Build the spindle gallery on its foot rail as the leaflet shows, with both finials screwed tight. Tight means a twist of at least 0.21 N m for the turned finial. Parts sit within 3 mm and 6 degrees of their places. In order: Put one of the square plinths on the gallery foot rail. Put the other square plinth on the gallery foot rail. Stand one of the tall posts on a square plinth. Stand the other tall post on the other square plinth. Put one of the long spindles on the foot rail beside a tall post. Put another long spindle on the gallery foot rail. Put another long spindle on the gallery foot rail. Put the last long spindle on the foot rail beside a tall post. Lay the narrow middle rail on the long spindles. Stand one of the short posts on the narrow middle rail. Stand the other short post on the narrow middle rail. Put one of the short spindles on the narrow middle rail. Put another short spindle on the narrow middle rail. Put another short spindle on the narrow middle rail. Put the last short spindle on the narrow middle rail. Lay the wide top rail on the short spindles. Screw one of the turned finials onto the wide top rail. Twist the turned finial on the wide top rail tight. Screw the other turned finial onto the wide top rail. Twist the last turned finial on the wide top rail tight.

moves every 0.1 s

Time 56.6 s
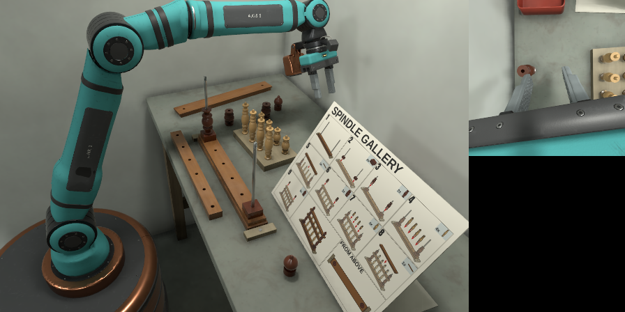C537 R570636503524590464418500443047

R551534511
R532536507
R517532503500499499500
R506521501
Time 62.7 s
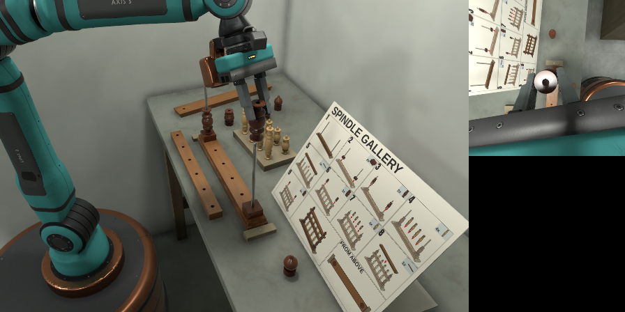C537 R513599413526590465420500441031

hold
hold
hold
R499498501
R498498502
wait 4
R499500500
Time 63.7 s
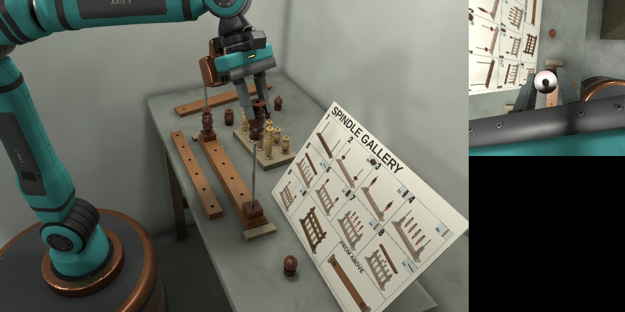C537 R513599413526590465420500441031

R499503500
R499505499
R499506500
R499506500
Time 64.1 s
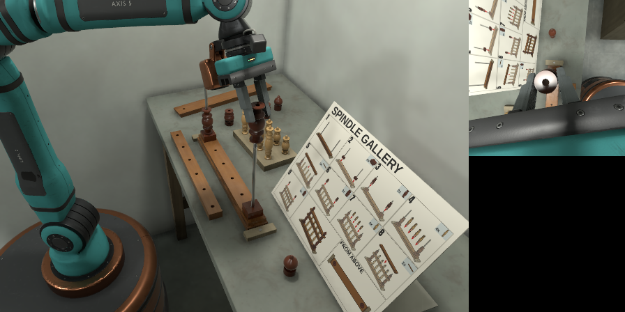C537 R513601413526590465420500441031

R498506500
R498506500
R498506500
R499506500
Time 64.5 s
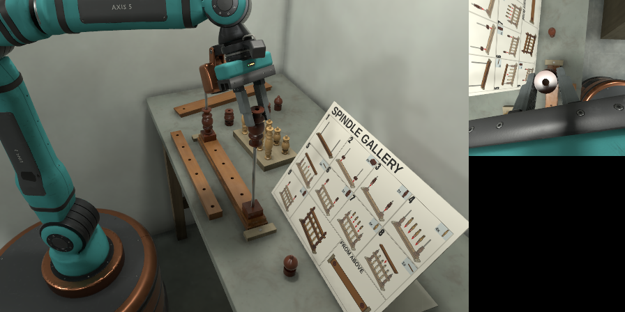C537 R513603413526590465420500441031

R499507500
R499507500
R499506500
R499505500
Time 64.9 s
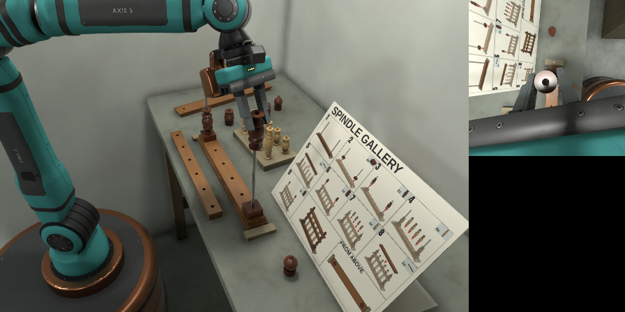C537 R513606413526590465420500441031

R499505500
R499505500
hold
hold
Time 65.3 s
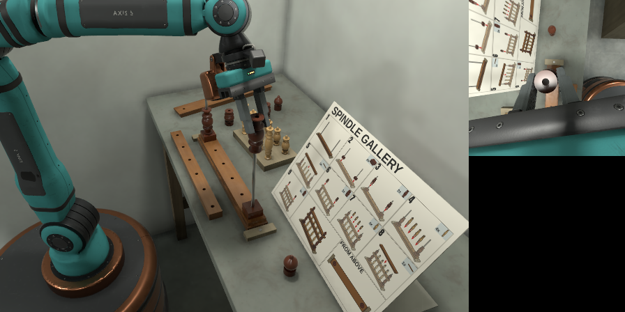C537 R513607413526590465420500441031

hold
R499501500
R499511500
R499524500
R499542500
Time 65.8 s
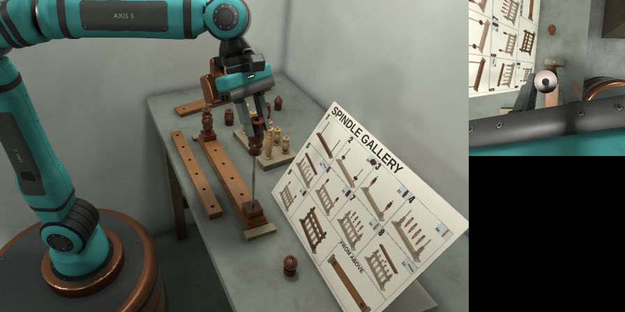C537 R513611413526590465420500441031

R499556500
R499566500
R499570500
R498568500
